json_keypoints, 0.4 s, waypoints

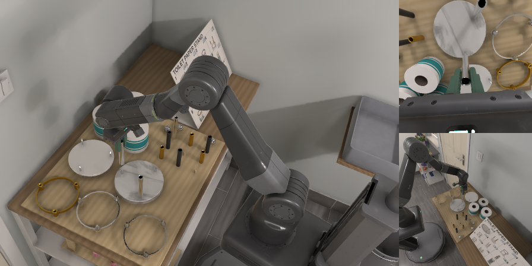R 626 64 945, 1 0 -100, 0 100 0, 17. Base. Camera 39 702 2066, 27 -58 -76, -83 -54 11
{"arm": {"points": [625.5, 64.1, 1064.8, 626.2, 45.7, 944.8, 626.2, 82.7, 944.8]}, "base": [0.0, 0.0, 0.000]}

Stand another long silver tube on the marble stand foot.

{"arm": {"points": [626.5, 64.0, 1049.6, 627.3, 53.9, 929.5, 627.3, 74.4, 929.6]}, "base": [-0.1, 0.1, 0.000]}
